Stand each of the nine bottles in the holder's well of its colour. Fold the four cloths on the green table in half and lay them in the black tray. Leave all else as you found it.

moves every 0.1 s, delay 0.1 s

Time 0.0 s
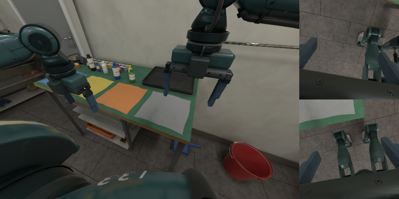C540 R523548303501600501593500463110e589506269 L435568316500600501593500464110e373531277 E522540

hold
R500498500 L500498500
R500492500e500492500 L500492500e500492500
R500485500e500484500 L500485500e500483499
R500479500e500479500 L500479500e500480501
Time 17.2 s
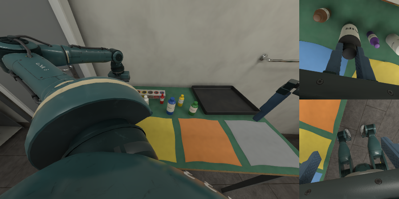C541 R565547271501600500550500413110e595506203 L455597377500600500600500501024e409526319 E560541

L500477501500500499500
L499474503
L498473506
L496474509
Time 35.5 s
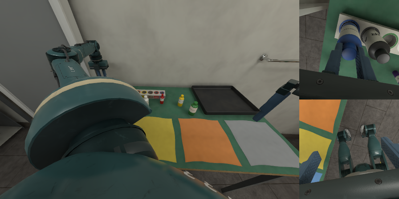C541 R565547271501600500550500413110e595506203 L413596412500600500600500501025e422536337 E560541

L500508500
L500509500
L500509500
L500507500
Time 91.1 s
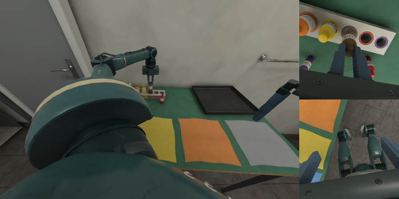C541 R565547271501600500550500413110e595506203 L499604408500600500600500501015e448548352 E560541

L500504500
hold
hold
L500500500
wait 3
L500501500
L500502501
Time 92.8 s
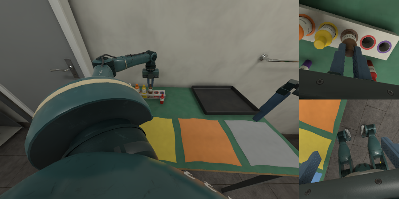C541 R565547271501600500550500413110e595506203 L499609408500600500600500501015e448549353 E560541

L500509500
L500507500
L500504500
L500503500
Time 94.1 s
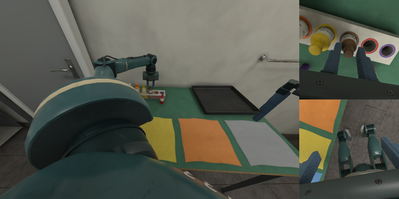C541 R565547271501600500550500413110e595506203 L499613408500600500600500501028e449550353 E560541

L500497500
L500494500
L500490500
L501486499
L503483496
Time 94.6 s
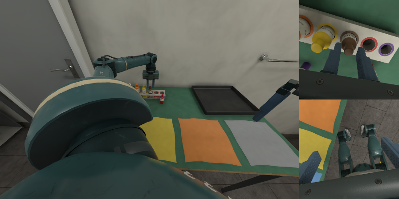C541 R565547271501600500550500413110e595506203 L499611408500600500600500501028e448549353 E560541

L507482492500500499503
L514485486
L520490480499500500503
L525496475
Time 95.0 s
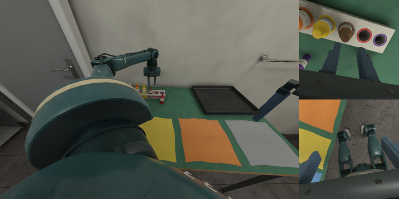C541 R565547271501600500550500413110e595506203 L503603404501600501600499501031e447548352 E560541

L529500472
L527505472
L524508476
L517509483
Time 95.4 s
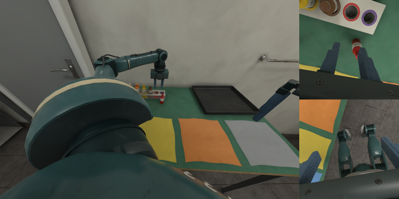C541 R565547271501600500550500413110e595506203 L515603392500600500600500501034e451550353 E560541

L512509488500500500503
L507507493e503499501
L504505496
L502502498
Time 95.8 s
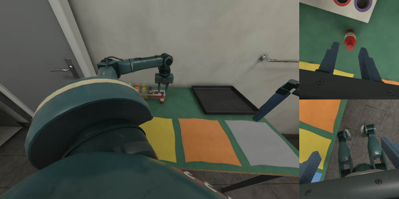C541 R565547271501600500550500413110e595506203 L520607387500600500600500501037e452551354 E560541

hold
hold
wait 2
L500503500
L500506500500500500495
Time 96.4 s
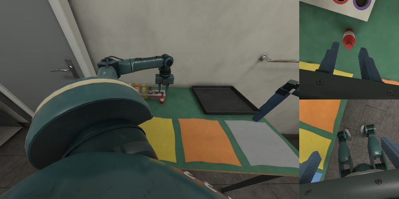C541 R565548271501600500550500413110e595506203 L521607387500600500600500501037e452551354 E560541

L500509500
L500511500500500500495
L500511500
L500510500500500500497
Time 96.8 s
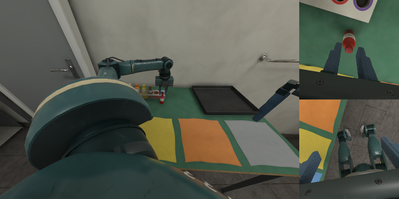C541 R565548271501600500550500413110e595506203 L521612387500600500600500501028e452552354 E560541

L500508500
L500506500
hold
hold
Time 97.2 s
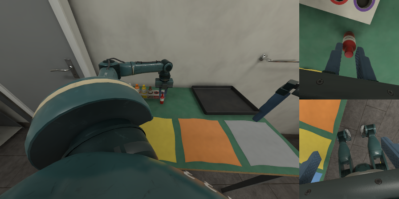C541 R565548271501600500550500413110e595506203 L521615387500600500600500501025e453552354 E560541

hold
L500500500500500500475
hold
hold
hold
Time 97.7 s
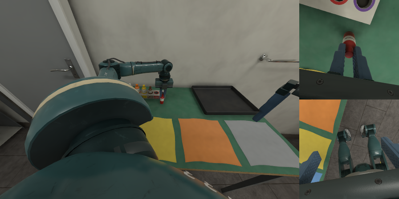C541 R565548271501600500550500413110e595506203 L521615387500600500600500501015e453552354 E560541

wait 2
L500496500
L500492500
L500486500
L500481500
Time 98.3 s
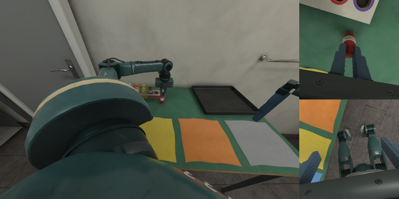C541 R565548271501600500550500413110e595506203 L521613387500600500600500501014e453552354 E560541

L499476503
L497474506
L494477512
L492482518
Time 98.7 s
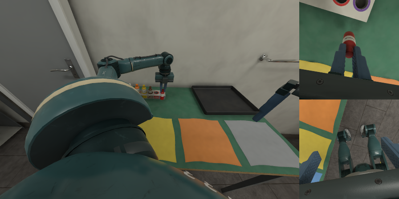C541 R565548271501600500550500413110e595506203 L520603388500600500600500501014e452550354 E560541

L490489523
L488495526
L488500527
L489504526
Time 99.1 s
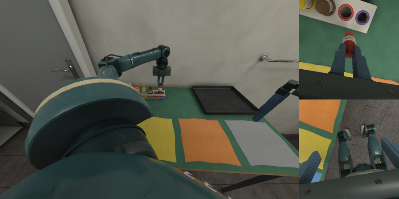C541 R565548271501600500550500413110e595506203 L515598397500600500600500501014e454550354 E560541

L491508521
L494511515
L496512508
L498511503
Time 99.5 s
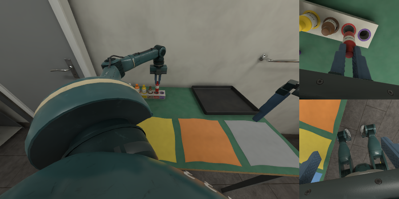C541 R565548271501600500550500413110e595506203 L512601407500600500600500501014e457551355 E560541

L500508501
L500504500
L500502500
hold
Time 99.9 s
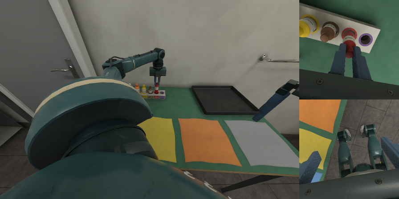C541 R565548271501600500550500413110e595506203 L511605407500600500600500501014e457552355 E560541

hold
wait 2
L501501500
L501502500
L500503501
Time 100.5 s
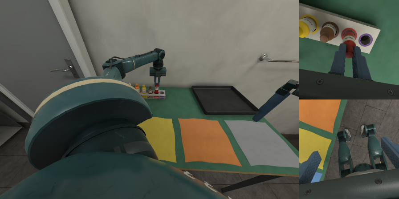C541 R565548271501600500550500413110e595506203 L511605407500600500600500501014e457552355 E560541

L500503501
L500504500
L500505500
L500506500
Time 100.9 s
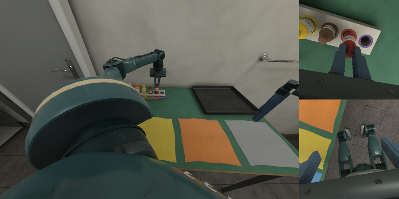C541 R565548271501600500550500413110e595506203 L511607408500600500600500501014e457553355 E560541

L500507500
L500509500
L500510500
L499509500
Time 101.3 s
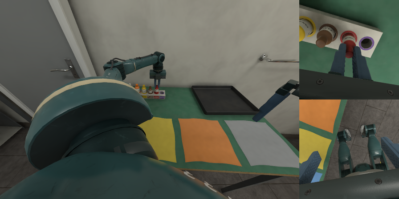C541 R565548271501600500550500413110e595506203 L512610408500600500600500501014e458553355 E560541

L499506500
L500504500
hold
hold
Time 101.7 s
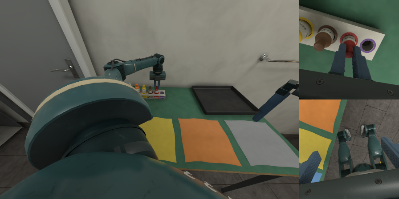C541 R565548271501600500550500413110e595506203 L511613408500600500600500501014e458554355 E560541

hold
L500501500500500500514
hold
L500501500
hold
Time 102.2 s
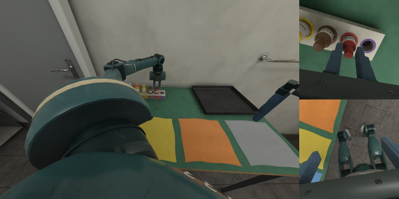C541 R565548271501600500550500413110e595506203 L511613408500600500600500501028e458554355 E560541

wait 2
L500498500
L500495500
L500490500
L499486499
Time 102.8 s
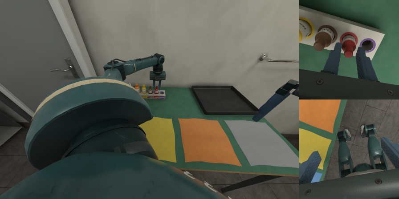C541 R565548271501600500550500413110e595506203 L511612408500600500600500501028e458554355 E560541

L495483496
L491482493
L484485487
L477490481500500500503
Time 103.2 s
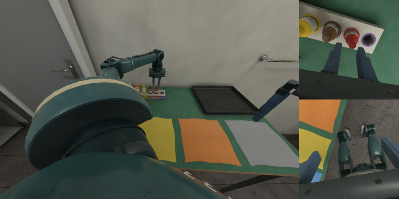C541 R565548271501600500550500413110e595506203 L509605406500600500600500501028e454551354 E560541

L471495476
L467498473
L465500472e461474481
L465500471499500500504
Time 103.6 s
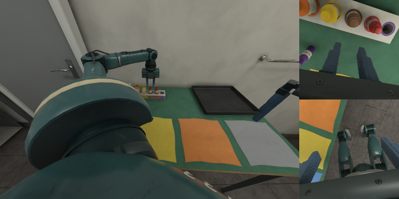C541 R565548271501600500550500413110e595506203 L495602395500600501600500501031e434539346 E560541

L466501471
L467502473
L470504476
L475506480
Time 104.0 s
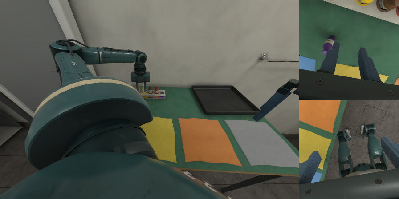C541 R565547271501600500550500413110e595506203 L482603384500600501600500501035e424530338 E560541

L481508485
L487508490
L492506494
L496504496
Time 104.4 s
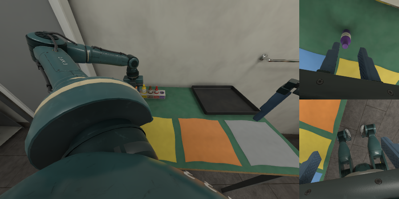C541 R565547271501600500550500413110e595506203 L474606377500600500600500501035e419525332 E560541

L498503498
hold
hold
hold
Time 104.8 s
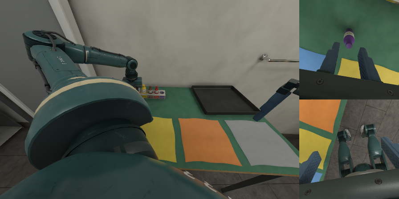C541 R565547271501600500550500413110e595506203 L472607376500600500600500501035e418524331 E560541

L500502500
L500506500500500500496
L500509500
L500511500500500500493
L500511500
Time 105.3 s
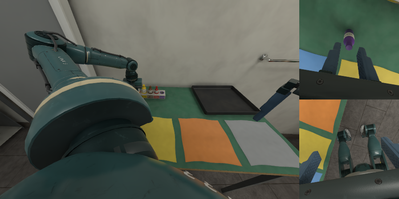C541 R565547271501600500550500413110e595506203 L472609376500600500600500501031e419525332 E560541

L500510500500500500497
L500508500
L500506500
hold
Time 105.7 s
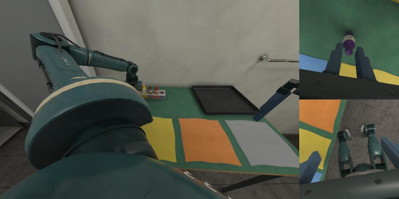C541 R565547271501600500550500413110e595506203 L472614376500600500600500501024e420526333 E560541

hold
hold
L500500500500500500476
hold
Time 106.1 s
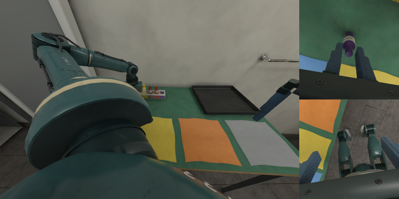C541 R565547271501600500550500413110e595506203 L472614376500600500600500501024e420526333 E560541

hold
hold
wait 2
L500496500
L500492500
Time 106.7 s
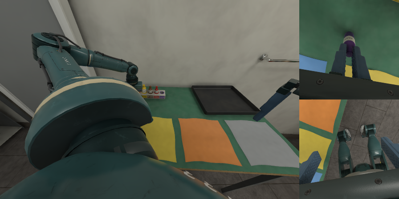C541 R565547271501600500550500413110e595506203 L472614376500600500600500501012e420525333 E560541

L500487500
L500482500e494499494
L503476501
L506474502
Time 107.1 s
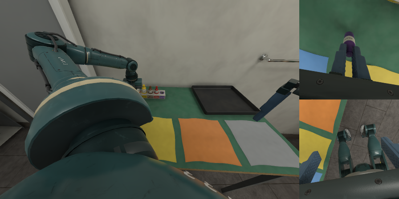C541 R565547271501600500550500413110e595506203 L472608376500600500600500501012e418525331 E560541

L512477504
L519481507
L527488510
L532494513
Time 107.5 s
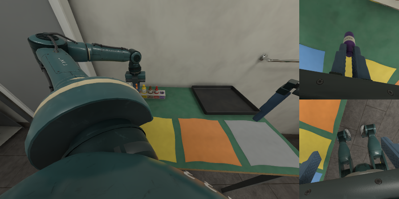C541 R565547271501600500550500413110e595506203 L479598378500600500600500501012e419526333 E560541

L536498514
L539499515501500500500
L540500515
L539501515
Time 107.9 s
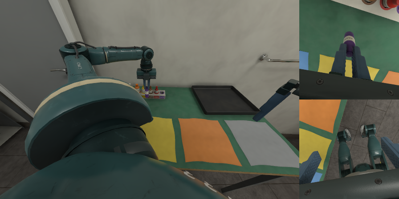C541 R565547271501600500550500413110e595506203 L497597385500600500600500501012e433538346 E560541

L538500515
L537500516
L535501516
L531501518
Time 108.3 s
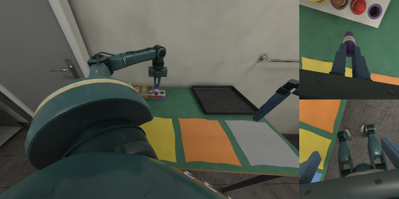C541 R565547271501600500550500413110e595506203 L512597391500600500600500501012e445547352 E560541

L525501520e533508508
L519502521e528505505
L511504522
L505507521
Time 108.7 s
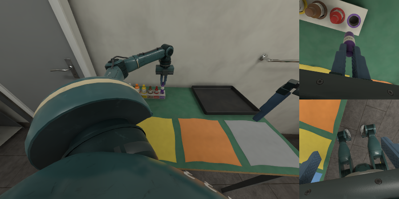C541 R565547271501600500550500413110e595506203 L522598400500600500600500501012e460552355 E560541

L502509518
L501510513
L500510507
L500510503
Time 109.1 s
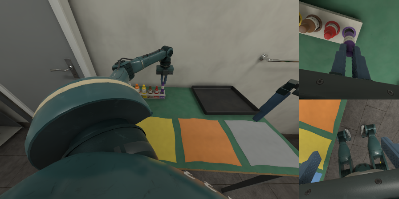C541 R565547271501600500550500413110e595506203 L523602407500600500600500501012e467554356 E560541

L499508501
L500505500
hold
hold
